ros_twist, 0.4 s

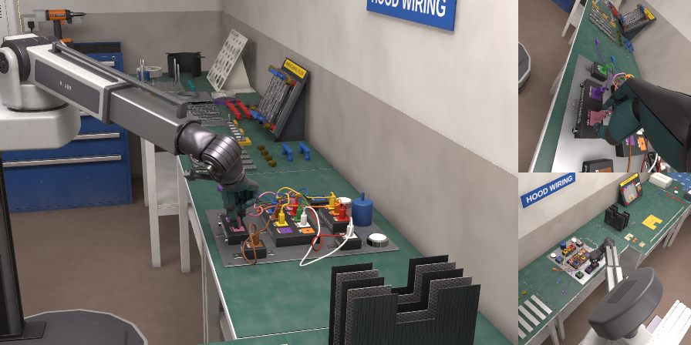R 553 -380 57, 9 -2 -100, 37 93 1, 13, tips 14 26 122, 15 70 123, 7 37 88, -8 32 78, -19 32 70. Base. Camera 383 -1828 678, 14 93 -33, 99 -15 0

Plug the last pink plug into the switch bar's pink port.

twist: {linear: {x: 0.000, y: 0.001, z: 0.067}, angular: {x: 0.00, y: 0.00, z: 0.00}}
gripper: {position: 0.013}
thumb: {thumb_x: 0.000, thumb_y: 0.000, thumb_z: 0.000}
index: {index_x: 0.000, index_y: 0.000, index_z: 0.000}
middle: {middle_x: 0.000, middle_y: -0.005, middle_z: -0.005}
ring: {ring_x: 0.000, ring_y: 0.000, ring_z: 0.000}
little: {little_x: 0.000, little_y: 0.000, little_z: 0.000}
cmd_vel: {linear: {x: 0.000, y: 0.000}, angular: {z: 0.000}}
